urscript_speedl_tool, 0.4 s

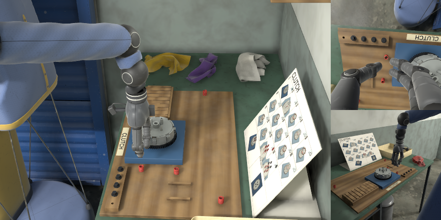R -101 893 1135, 1 100 0, 7 0 100, 18, tips 0 -21 176, 15 19 178, -15 20 178. Base. Camera 1805, -2 56 83, 100 3 0

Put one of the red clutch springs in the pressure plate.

speedl(in_tool([0.005, -0.012, 0.096, 0.00, -0.01, -0.01]), a=5)
rq_move(224)
set_thumb([0.000, 0.000, 0.000])
set_index([0.000, 0.000, 0.000])
set_middle([0.000, 0.000, 0.000])
set_base([0.000, 0.000, 0.000])
